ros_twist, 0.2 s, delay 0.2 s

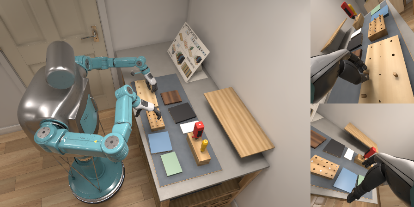R 462 1 257, 0 0 -100, 100 0 0, 96, tips 15 -12 123, 21 106 124, 4 106 125. L 460 387 52, 0 1 -100, -79 61 0, 15, tips 15 -32 125, 24 -62 126, 7 -62 125. Base. Camera 529 -694 1219, -2 63 -78, 100 4 0

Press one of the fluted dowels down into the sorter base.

right_twist: {linear: {x: 0.000, y: 0.000, z: 0.000}, angular: {x: 0.00, y: 0.00, z: 0.00}}
right_gripper: {position: 0.096}
right_thumb: {thumb_x: 0.000, thumb_y: 0.000, thumb_z: 0.000}
right_index: {index_x: 0.000, index_y: 0.000, index_z: 0.000}
right_middle: {middle_x: 0.000, middle_y: 0.000, middle_z: 0.000}
left_twist: {linear: {x: 0.021, y: -0.013, z: 0.028}, angular: {x: 0.00, y: 0.00, z: 0.00}}
left_gripper: {position: 0.015}
left_thumb: {thumb_x: 0.000, thumb_y: 0.000, thumb_z: 0.000}
left_index: {index_x: 0.000, index_y: 0.000, index_z: 0.000}
left_middle: {middle_x: 0.000, middle_y: 0.000, middle_z: 0.000}
cmd_vel: {linear: {x: 0.000, y: 0.000}, angular: {z: 0.00}}
